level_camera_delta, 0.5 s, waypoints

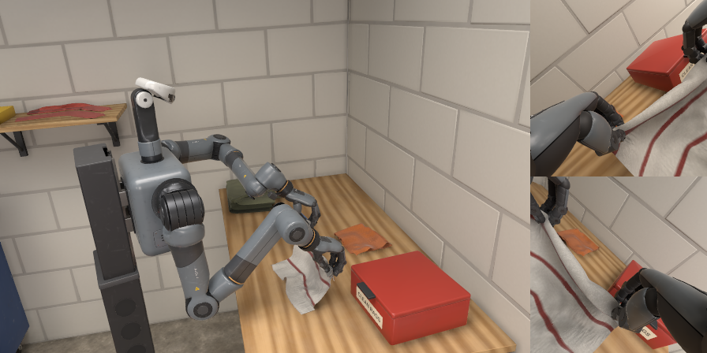R 142 711 1027, 8 99 7, 91 -10 40, 0, tips 17 42 121, 25 59 125, 6 59 125, -13 53 122. L 104 690 1262, 10 99 -4, -99 10 2, 0, tips 18 -45 120, 25 -59 125, 6 -58 124, -13 -53 121. Base. Camera 844, -2 37 93, 100 6 0

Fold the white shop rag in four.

R511463538502494499500t506532482i498477490m500487494r500500499 L505454536499500498500t504471483i498523490m500512494r500500500 B500500500
